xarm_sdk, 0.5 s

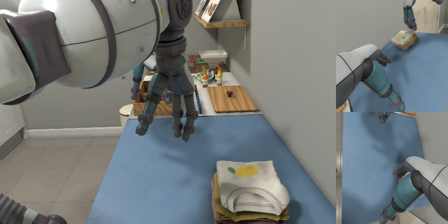R 644 -145 220, -24 -37 -90, 48 76 -44, 119, tips 21 -14 152, 30 130 153, 6 130 155. L 569 177 187, -1 -15 -99, -89 45 -6, 119, tips 22 14 152, 30 -128 154, 5 -130 155. Base. Camera 713 -689 479, -10 92 -37, 100 8 -5
right.set_servo_cartesian([644.4, -145.2, 219.6, -153.8, -0.2, 147.5])
right.set_gripper_position(850)
right.move_thumb(21.3, -13.6, 151.8)
right.move_index(30.0, 129.8, 153.5)
right.move_middle(5.9, 129.9, 154.7)
left.set_servo_cartesian([569.3, 176.5, 186.6, -176.4, -8.1, -117.1])
left.set_gripper_position(850)
left.move_thumb(21.5, 13.9, 151.8)
left.move_index(29.9, -128.2, 154.1)
left.move_middle(5.5, -129.6, 154.8)
base.move(0.0, 0.0, 0.0)

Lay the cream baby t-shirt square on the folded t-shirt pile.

finish()
